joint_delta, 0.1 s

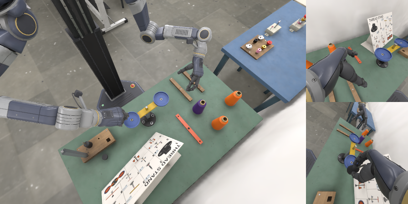R joints 57 74 -103 99 96 -47 -40, 437 -123 244, 1 3 -100, 28 96 3, 23, tips 15 27 124, 25 65 125, 6 65 125, -10 43 56, -22 42 51. L joints 53 21 -21 81 58 -93 -28, 455 273 203, -16 -59 -79, -96 26 0, 96, tips 15 11 124, 24 -103 125, 6 -104 125, -10 -40 66, -22 -39 60. Torso joints 691. Base. Camera 699 -112 900, -33 23 -92, 61 79 -1

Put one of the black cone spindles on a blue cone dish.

R430477524438535463411485t503526491i497485495m500488495r500500500l500500500 L500500500500500500500500t500499500i500498500m500500500r500500500l500500500 B500500500
